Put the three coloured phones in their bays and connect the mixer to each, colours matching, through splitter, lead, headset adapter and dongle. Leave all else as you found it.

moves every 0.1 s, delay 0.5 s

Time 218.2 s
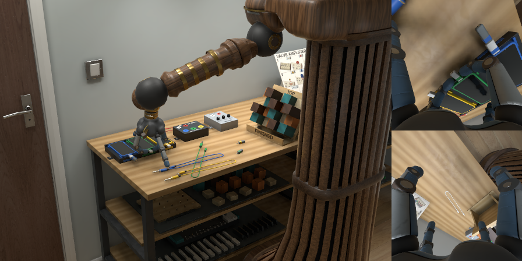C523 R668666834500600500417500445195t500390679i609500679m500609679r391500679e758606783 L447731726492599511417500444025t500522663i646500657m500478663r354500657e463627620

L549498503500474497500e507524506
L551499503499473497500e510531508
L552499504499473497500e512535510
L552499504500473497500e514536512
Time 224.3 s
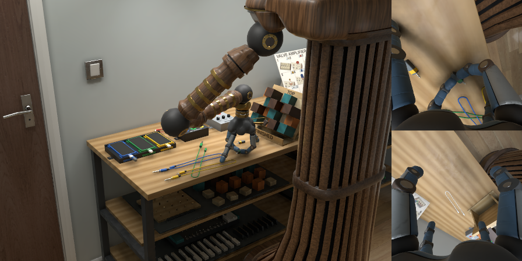C523 R668666834500600500417500445195t500390679i609500679m500609679r391500679e758605783 L549737734498600498578500438007t500512661i645500658m500486661r359500662e480669659

Lm500513491r508500505
hold
hold
Lr508500505
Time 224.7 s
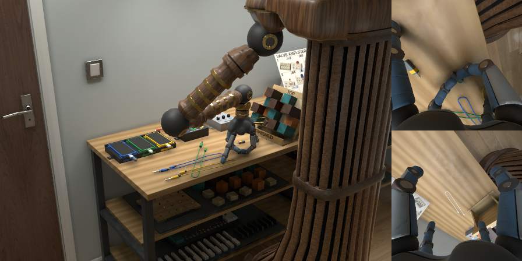C523 R668666834500600500417500445195t500390679i609500679m500609679r391500679e758605783 L549737734498600498578500438007t500513661i643500660m500487661r364499666e480669659

hold
hold
L500501499t500494496m500510494r508500505
L500499499t500496497m500507495
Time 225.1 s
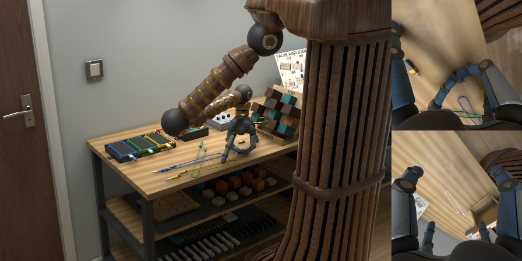C523 R668666834500600500417500445195t500390679i609500679m500609679r391500679e758605783 L549737734498600498578500438006t500512661i643500660m500486661r366500667e480669659

L500495498500500500500t500497498i492500506m500506497r508500505
L499491498i492500506m500504497r508500505
L497486498500502500500t500498499i492500506m500503498r508500504
L493482497501504500500i492500505m500503498r504500502
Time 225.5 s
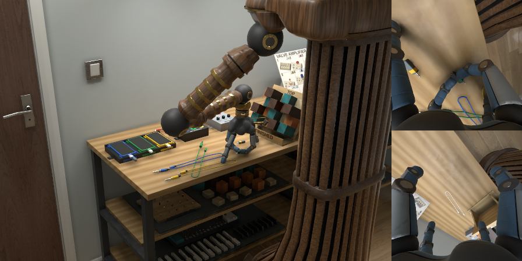C523 R668666834500600500417500445195t500390679i609500679m500609679r391500679e758605783 L549737734498600497578500438006t500512662i643500660m500486661r367500668e480669659

L482484495501510500500i493500504r499500499
L470488492500518501500t500498499i496500503m500503499r494500497
L458492488500524501500i501500500m500502499r492500495
L451495487501528501500t500499499i503500499r492500495
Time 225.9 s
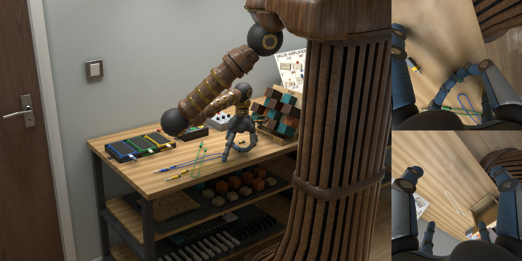C523 R668666834500600500417500445195t500390679i609500679m500609679r391500679e758605783 L549734734498600498578500438008t500513662i635500666m500486662r376500673e479669659

L447496486501530501500i504500498r493500496
L447496485501531501500i504500498r495500497
L447496486501530501500i503500498r496500498
L448496486501530501500i502500498r498500498e484438480
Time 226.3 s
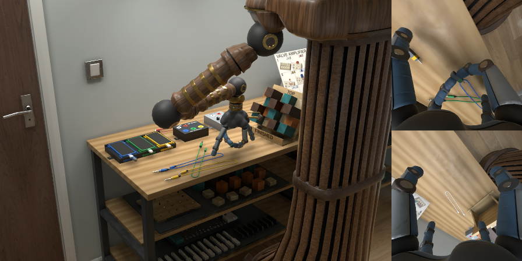C523 R668666834500600500417500445195t500390679i609500679m500609679r391500679e758605783 L539728731497600499563501423008t500513663i628500670m500485663r375500673e472660657

L448496486500530502500i503500497
L447497486500530502500i502500498r499500499
L448498486501531502500r498500499
L448498486501531503500
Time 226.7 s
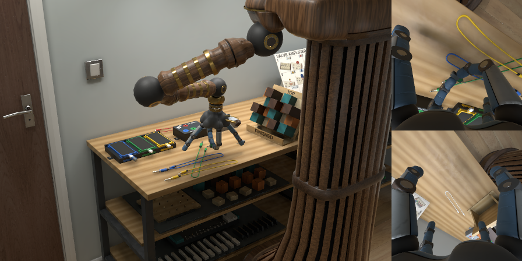C523 R668666834500600500417500445195t500390679i609500679m500609679r391500679e758605783 L515726726495600503521504402009t500514663i634500668m500485663r367500668e458634645

L447498486500530504500e498451498
L448498486500529504500e500457500
L451499488501528503500e504476491
L456501489500525503500e504487489
